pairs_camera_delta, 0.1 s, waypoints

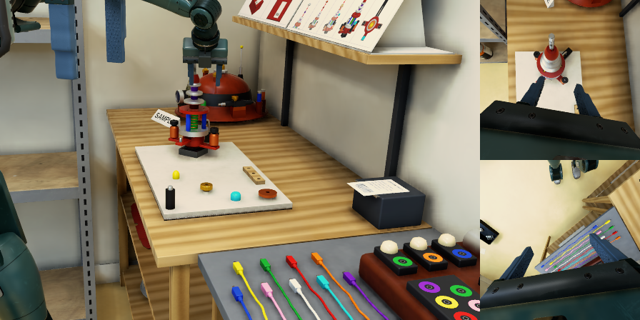R -163 -112 611, -4 95 32, 20 -31 93, 110. L -93 -211 1453, -6 66 75, 100 3 6, 58. Base. Camera 1273, 4 -95 -32

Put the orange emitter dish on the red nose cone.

R: position x=+0 y=+0 z=+0 | L: position x=+16 y=+25 z=-15 rotation rx=+0.0 ry=+0.0 rz=-0.2 | base forward=+0 left=+0 turn_left=+0.0
